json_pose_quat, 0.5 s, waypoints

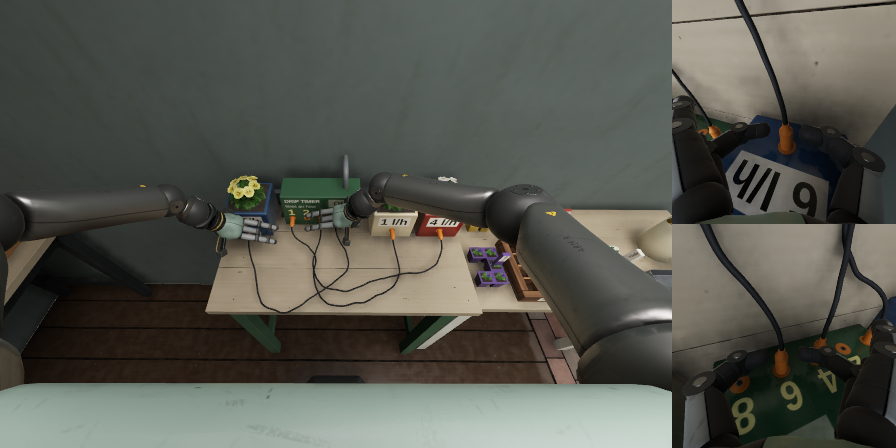R 648 7 877, 29 36 -89, -11 93 34, 29, tips 0 -25 128, 23 96 135, 0 22 130, -23 96 134. L 602 285 875, 24 -36 -90, 15 93 -33, 30, tips 0 25 128, 23 -97 133, 0 -22 130, -23 -97 134. Base. Head 0 54. Camera 130 2 1608, 58 0 -81, 0 -100 0
{"right": {"position": [0.648, 0.007, 0.877], "rotation": [0.156, -0.029, 0.971, 0.180], "gripper": 0.029, "thumb": [0.000, -0.025, 0.128], "index": [0.023, 0.096, 0.135], "middle": [0.000, 0.022, 0.130], "ring": [-0.023, 0.096, 0.134]}, "left": {"position": [0.602, 0.285, 0.875], "rotation": [0.134, 0.053, 0.973, -0.179], "gripper": 0.030, "thumb": [0.000, 0.025, 0.128], "index": [0.023, -0.097, 0.133], "middle": [0.000, -0.022, 0.130], "ring": [-0.023, -0.097, 0.134]}, "base": [0.000, 0.000, 0.000], "head": [0.002, 0.943]}

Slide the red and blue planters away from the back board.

{"right": {"position": [0.590, -0.103, 0.956], "rotation": [0.171, -0.012, 0.980, 0.104], "gripper": 0.028, "thumb": [0.000, -0.024, 0.129], "index": [0.023, 0.102, 0.129], "ring": [-0.023, 0.103, 0.129]}, "left": {"position": [0.594, 0.294, 0.930], "rotation": [0.148, 0.042, 0.978, -0.139], "gripper": 0.028, "thumb": [0.000, 0.024, 0.129], "index": [0.023, -0.103, 0.130], "middle": [0.000, -0.022, 0.131], "ring": [-0.023, -0.102, 0.129]}, "head": [0.000, 0.943]}
